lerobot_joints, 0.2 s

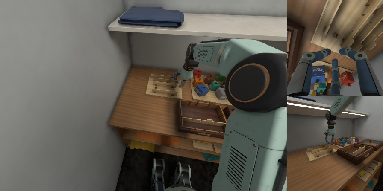R joints -5 25 78 -2 57 6, 589 44 90, 16 0 -99, 99 -1 16, 27, tips 0 -21 147, 19 11 147, -18 10 147. Torso joints 122. Base. Camera 64 222 565, 62 10 -78, 16 -99 0
{"j1.pos": -4.7, "j2.pos": 24.6, "j3.pos": 77.6, "j4.pos": -2.1, "j5.pos": 56.5, "j6.pos": 6.1, "grip.pos": 19, "thumb_x.pos": 0.0, "thumb_y.pos": -21.3, "thumb_z.pos": 146.8, "index_x.pos": 18.9, "index_y.pos": 10.6, "index_z.pos": 146.9, "middle_x.pos": -18.5, "middle_y.pos": 10.3, "middle_z.pos": 146.5, "t1.pos": 121.8, "forward.pos": 0.0, "left.pos": 0.0, "turn_left.pos": 0.0}

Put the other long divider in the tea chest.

{"j1.pos": -7.1, "j2.pos": 31.6, "j3.pos": 65.6, "j4.pos": -2.9, "j5.pos": 59.1, "j6.pos": 8.7, "grip.pos": 19, "thumb_x.pos": 0.0, "thumb_y.pos": -22.0, "thumb_z.pos": 147.0, "index_x.pos": 18.8, "index_y.pos": 10.5, "index_z.pos": 146.9, "middle_x.pos": -18.3, "middle_y.pos": 10.3, "middle_z.pos": 146.5, "t1.pos": 121.7, "forward.pos": -0.1, "left.pos": -0.2, "turn_left.pos": 0.0}
